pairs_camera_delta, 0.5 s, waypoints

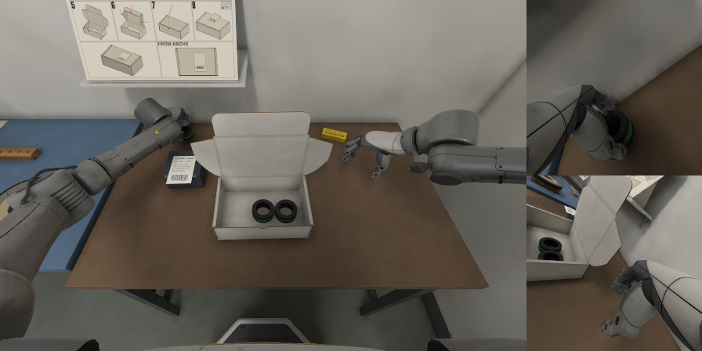R 277 -25 660, -6 57 82, -70 -61 37, 59, tips 12 13 134, 24 88 135, 6 89 135, -12 89 131. L -317 -176 922, 0 50 87, 0 87 -50, 59, tips 13 -14 134, 25 -88 135, 7 -90 135, -11 -84 131. Base. Head 0 52. Camera 644, 0 -62 -79

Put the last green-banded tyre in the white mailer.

R: position x=+0 y=+0 z=-1 rotation rx=+0.1 ry=+0.1 rz=+0.0 grip=+1 thumb thumb_x=+0 thumb_y=+0 thumb_z=+0 index index_x=+0 index_y=+0 index_z=+0 middle middle_x=+0 middle_y=+0 middle_z=+0 ring ring_x=+0 ring_y=+0 ring_z=+0 | L: position x=-1 y=+11 z=-109 rotation rx=+9.7 ry=+0.1 rz=-0.3 grip=-15 thumb thumb_x=+1 thumb_y=-27 thumb_z=-5 index index_x=-2 index_y=+16 index_z=-2 middle middle_x=-1 middle_y=+11 middle_z=-2 ring ring_x=+0 ring_y=+4 ring_z=-1 | base forward=+0 left=+0 turn_left=+0.0 | head pan=-0.1 tilt=+0.0
